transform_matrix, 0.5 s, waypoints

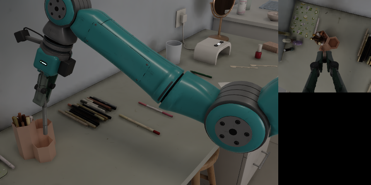R 1062 245 173, 29 26 -92, 38 -91 -14, 8. Camera 482 538 533, 58 -65 -50, -74 -67 0
matrix: 0.878 0.384 0.286 1.062 0.315 -0.913 0.259 0.245 0.360 -0.137 -0.923 0.173; gripper: 0.008

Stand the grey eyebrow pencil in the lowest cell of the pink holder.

matrix: 0.807 0.498 0.318 1.056 0.450 -0.867 0.216 0.254 0.383 -0.032 -0.923 0.168; gripper: 0.000
